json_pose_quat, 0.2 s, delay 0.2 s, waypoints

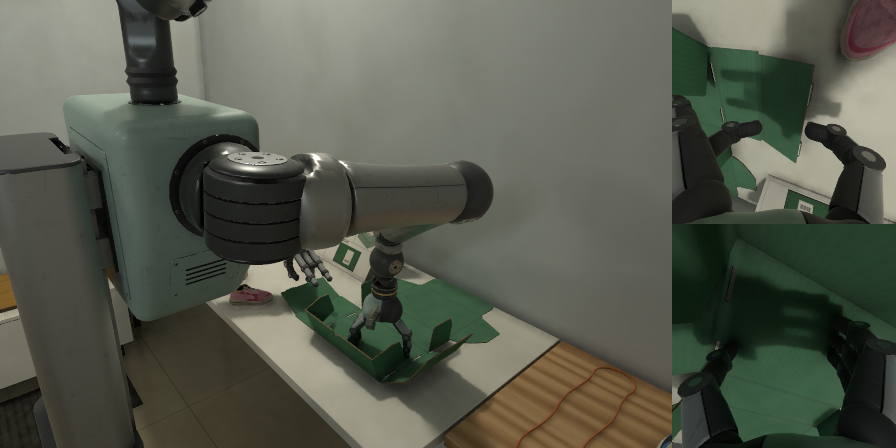R 502 -32 19, 1 2 -100, -51 86 1, 109, tips 0 -64 144, 23 63 146, 0 62 146, -23 61 146. L 494 281 59, 1 -31 -95, 0 95 -31, 45, tips 0 32 131, 23 -101 131, 0 -31 130, -23 -102 130. Base. Camera -160 -653 702, 59 71 -38, 78 -63 2
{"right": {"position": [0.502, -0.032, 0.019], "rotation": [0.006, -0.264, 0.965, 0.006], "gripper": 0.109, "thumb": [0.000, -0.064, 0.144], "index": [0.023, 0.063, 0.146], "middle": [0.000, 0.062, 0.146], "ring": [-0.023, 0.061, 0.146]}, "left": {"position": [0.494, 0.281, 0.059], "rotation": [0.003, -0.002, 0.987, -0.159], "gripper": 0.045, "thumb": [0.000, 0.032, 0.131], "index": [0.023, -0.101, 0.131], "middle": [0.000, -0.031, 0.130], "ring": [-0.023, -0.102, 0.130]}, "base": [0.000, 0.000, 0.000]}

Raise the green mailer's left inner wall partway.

{"right": {"position": [0.499, -0.036, 0.005], "rotation": [0.004, -0.261, 0.965, -0.001], "gripper": 0.094, "thumb": [0.000, -0.059, 0.146], "index": [0.023, 0.059, 0.147], "middle": [0.000, 0.058, 0.147], "ring": [-0.023, 0.058, 0.147]}, "left": {"position": [0.495, 0.290, 0.010], "rotation": [0.002, -0.003, 0.989, -0.148], "thumb": [0.000, 0.032, 0.130], "index": [0.023, -0.104, 0.128], "middle": [0.000, -0.030, 0.130], "ring": [-0.023, -0.104, 0.128]}}
